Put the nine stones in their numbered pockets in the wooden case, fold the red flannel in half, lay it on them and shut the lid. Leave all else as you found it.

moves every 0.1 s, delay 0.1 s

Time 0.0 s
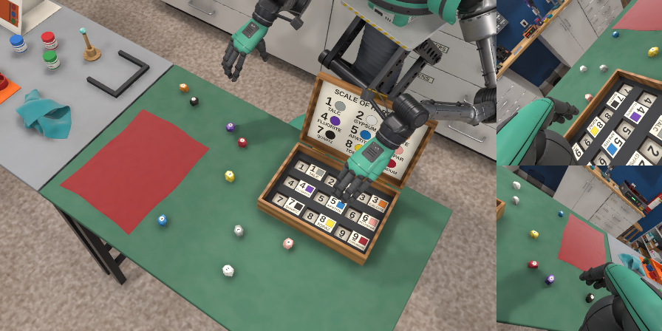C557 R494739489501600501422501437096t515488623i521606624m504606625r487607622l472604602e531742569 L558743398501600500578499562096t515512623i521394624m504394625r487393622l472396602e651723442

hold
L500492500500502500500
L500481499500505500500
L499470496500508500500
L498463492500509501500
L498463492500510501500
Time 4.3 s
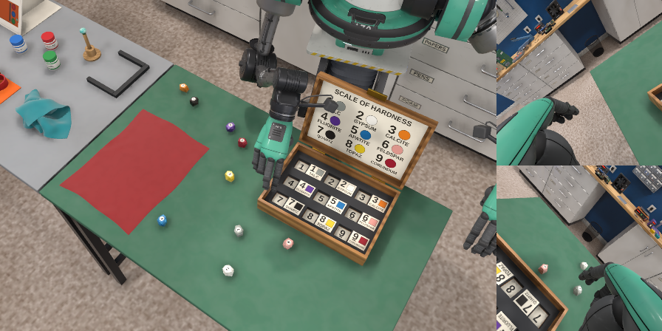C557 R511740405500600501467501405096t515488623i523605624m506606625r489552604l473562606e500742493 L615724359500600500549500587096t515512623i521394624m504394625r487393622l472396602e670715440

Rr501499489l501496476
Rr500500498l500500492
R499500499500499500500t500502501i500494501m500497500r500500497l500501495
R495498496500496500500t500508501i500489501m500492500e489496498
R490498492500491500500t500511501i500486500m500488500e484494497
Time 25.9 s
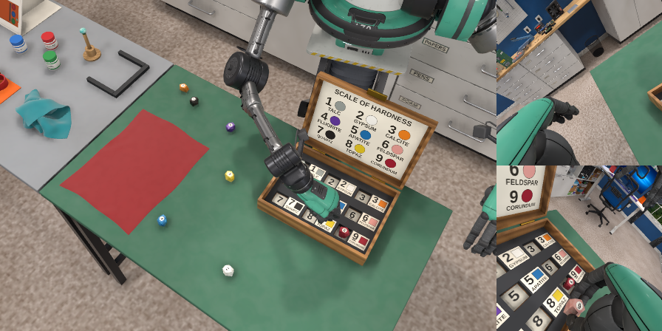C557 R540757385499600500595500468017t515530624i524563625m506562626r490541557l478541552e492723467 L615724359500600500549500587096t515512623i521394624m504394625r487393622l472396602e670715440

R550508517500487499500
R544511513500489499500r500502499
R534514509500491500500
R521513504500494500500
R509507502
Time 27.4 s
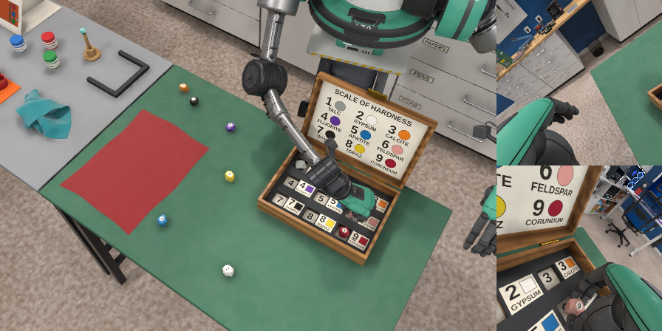C557 R562771391500600500599500489017t515530624i524563625m506562626r490543556l478542551e504727466 L615724359500600500549500587096t515512623i521394624m504394625r487393622l472396602e670715440

hold
hold
Rt500508498i500496499m500496499
R500500500t501500500i500499500m500499500
Rt500499500i500501500m500501500
Rt500498500i500502500m500501499
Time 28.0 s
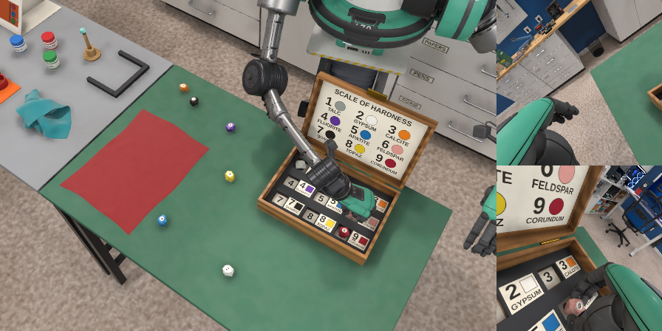C557 R562772391500600500599500489018t515530625i524563625m506562626r490543556l478542551e504727466 L615724359500600500549500587096t515512623i521394624m504394625r487393622l472396602e670715440

Rt500498500i500502500m500502500
Rt500497500i500503500m500503500
Rt500491500i500508500m500509500r500498504l501498502
Rt500485500i500512500m500515499l500499503
Rt500485499i500509500m500511499r500498507l500498506
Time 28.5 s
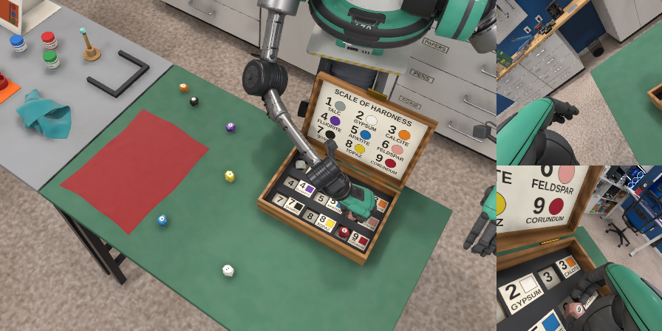C557 R562772391500600500599500489027t515526624i524569625m506567626r490542557l478541551e504727466 L615724359500600500549500587096t515512623i521394624m504394625r487393622l472396602e670715440

Rt500489499m500505500l500499504
Rt500498500r500500504
Rt500503500r500500502l501500502
R500499501t500505501m500499500r500500502
R500498501l500500502
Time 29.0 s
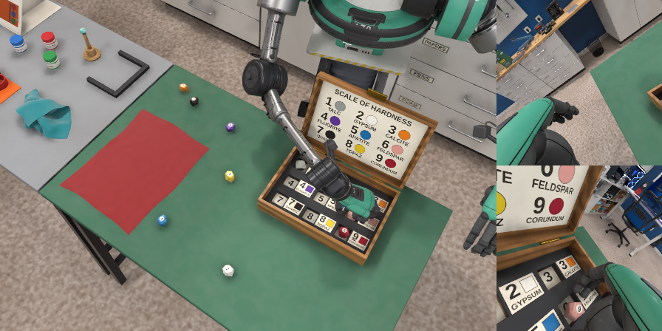C557 R562772391500600500599500489050t515513624i524577625m506578625r490541564l478539557e504727466 L615724359500600500549500587096t515512623i521394624m504394625r487393622l472396602e670715440

R500495500
R500491500l500500501
R496484501
R488476503
R475473506
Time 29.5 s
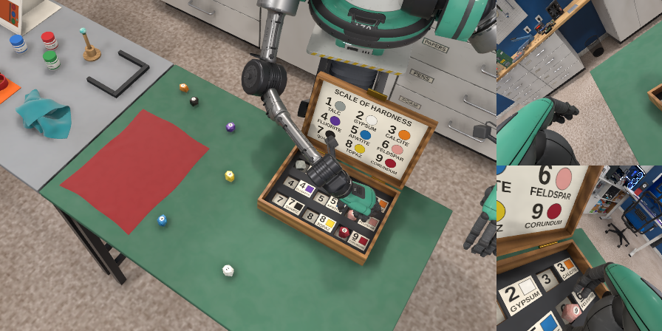C557 R562768391500600500599500489046t515516625i524577625m506577625r490540566l478539559e503727466 L615724359500600500549500587096t515512623i521394624m504394625r487393622l472396602e670715440

R460477510
R450486515e465499516
R446492517
R445496518
R446499520
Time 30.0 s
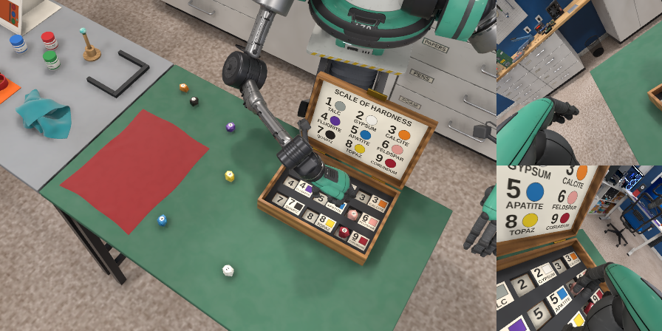C557 R542759397500600499599500489046t515516625i524577625m506577625r490540566l479539559e489726473 L615724359500600500549500587096t515512623i521394624m504394625r487393622l472396602e670715440

R446501520
R447503521
R447504521
R447506521501500501500
R447507521
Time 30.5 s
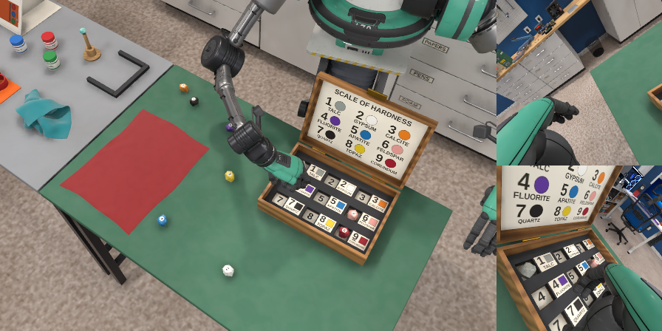C557 R515759407501600499599499489046t515516625i524577625m506577625r490540566l479539559e475726487 L615724359500600500549500587096t515512623i521394624m504394625r487393622l472396602e670715440

R447509521
R448511521
R448513521
R452511519
R460508515
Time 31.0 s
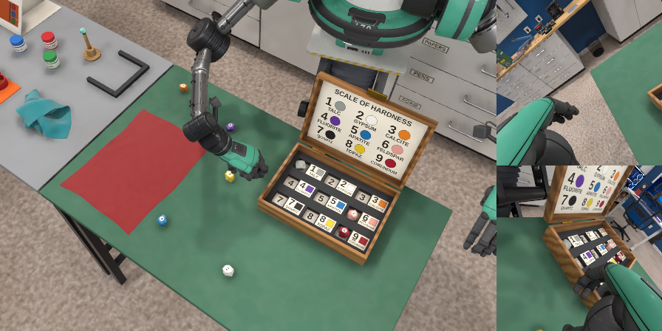C557 R489764418500600500599500489046t515516625i524577625m506577625r490540566l479539559e465722500 L615724359500600500549500587096t515512623i521394624m504394625r487393622l472396602e670715440

R473505510
R487502505
hold
R501500500
hold
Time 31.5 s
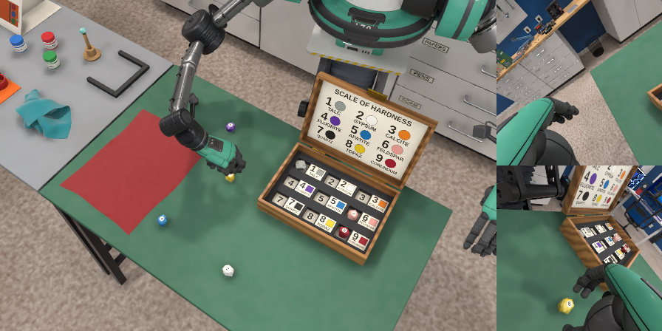C557 R477767423500600500599500489046t515516625i524577625m506577625r490540566l479539559e462720504 L615724359500600500549500587096t515512623i521394624m504394625r487393622l472396602e670715440

hold
hold
R506509499t500505500i500495500m500495500
R511519499
R511524499500499500500t500502500i500499500m500499500
R506520499t500507498i499497499m500497499r500500499l500500499
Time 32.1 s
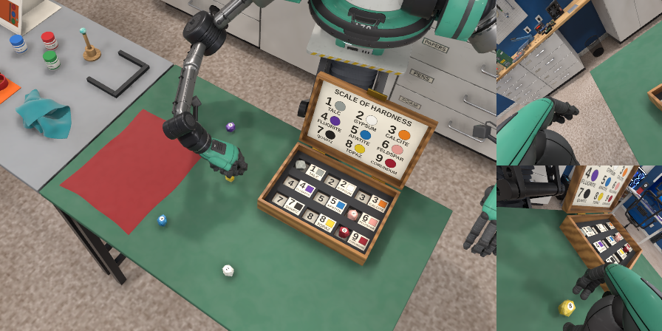C557 R479770423500600500599500489039t515520625i524574625m506573625r490540566l479539559e463721503 L615724359500600500549500587096t515512623i521394624m504394625r487393622l472396602e670715440

R502513499t500503500i500498500m500498500r499500500l501500500
R500508500t500507499i500496500m500496499r500500499l500500499
Rt500498500i500500501m500500501r500500501l500500501
Ri500501500m500501500
hold
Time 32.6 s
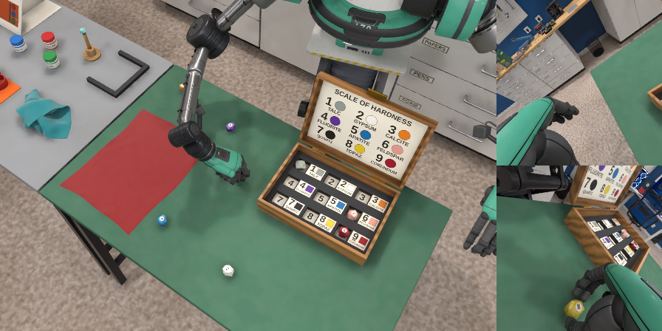C557 R480777422500600500599500489030t515525624i524571625m506570625r490540565l478539559e465723503 L615724359500600500549500587096t515512623i521394624m504394625r487393622l472396602e670715440

hold
hold
Rt500504500i500495500m500496500
hold
Ri500495500m500496500
Rt500503500i500495500m500496500
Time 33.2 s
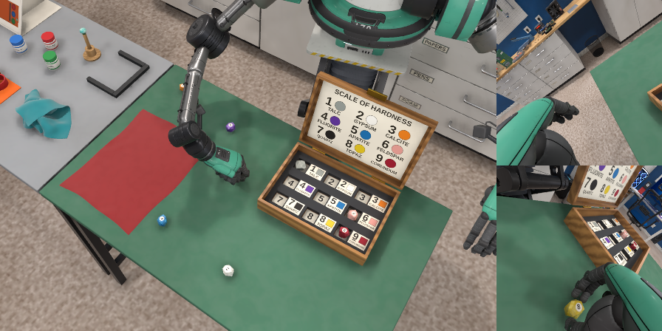C557 R480777422500600500599500489027t515525624i524567625m506568625r490540566l478539560e465723503 L615724359500600500549500587096t515512623i521394624m504394625r487393622l472396602e670715440

Ri500495500m500496500
Rt500503500i500495500m500496500
Rt500498500i500500499m500495500
Rt500503499i500498499m500499499l500500499
Rt500510498i499496499m500498499r500500498l501500498
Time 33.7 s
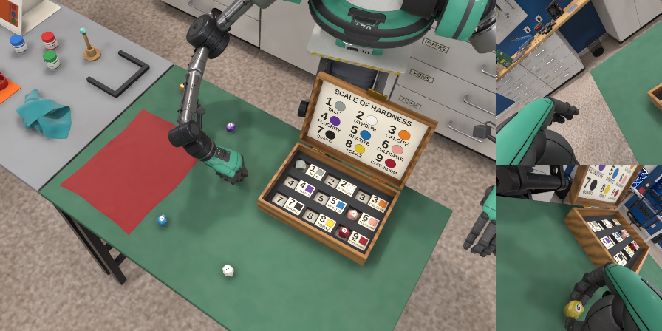C557 R480777422500600500599500489023t515525624i524563625m506563625r490540566l478539560e465723503 L615724359500600500549500587096t515512623i521394624m504394625r487393622l472396602e670715440

Rt501512498i499495499r500500497l501500497
R502495500t501509498m500497499r500500497
R504487498t501509498i499494498m500496498r500500497l501500497
R510479495m500495498r500500497
R517473490r500500497l500500498
